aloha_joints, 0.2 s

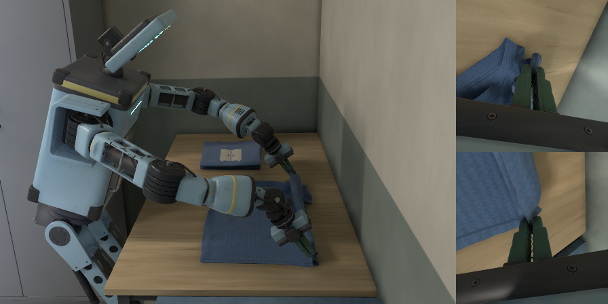R joints 94 41 -95 64 64 -41 -52, 702 -352 48, 57 0 -82, 82 -2 57, 4. L joints 96 32 -97 67 57 -45 -40, 704 250 48, 57 -2 -82, 82 -2 57, 5. Torso joints 458. Base. Camera 529 -1630 831, -4 94 -34, 100 3 -3
[1.672, 0.555, -1.698, 1.163, 0.994, -0.792, -0.696, 0.04, 1.645, 0.709, -1.650, 1.116, 1.124, -0.715, -0.909, 0.04, 0.458, 0.000, 0.000, 0.000]

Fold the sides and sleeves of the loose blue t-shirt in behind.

[1.674, 0.552, -1.701, 1.165, 0.987, -0.799, -0.691, 0.13, 1.646, 0.712, -1.649, 1.118, 1.126, -0.716, -0.911, 0.18, 0.458, 0.000, 0.000, 0.000]
